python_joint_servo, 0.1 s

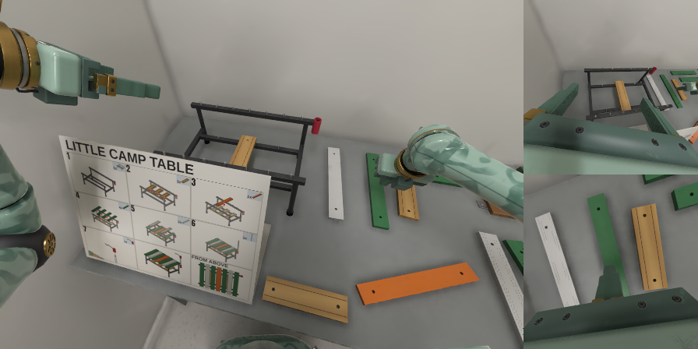R joints 44 60 -45 111 76 -98 -91, 506 -359 66, 35 -11 -93, -31 -95 0, 0. L joints 54 26 -2 128 105 -134 -122, 521 210 357, 69 -45 -57, -55 -83 0, 110. Torso joints 291. Base. Camera 161 -3 540, 63 -3 -78, -4 -100 0
right.servo_j([0.768, 1.045, -0.792, 1.935, 1.331, -1.702, -1.590])
right.gripper.move(0.000)
left.servo_j([0.935, 0.454, -0.033, 2.228, 1.835, -2.341, -2.135])
left.gripper.move(0.110)
torso.move(0.291)
base.move(0.000, 0.000, 0.000)

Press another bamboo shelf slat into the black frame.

right.servo_j([0.767, 1.048, -0.790, 1.935, 1.333, -1.698, -1.593])
left.servo_j([0.934, 0.454, -0.032, 2.227, 1.835, -2.340, -2.136])
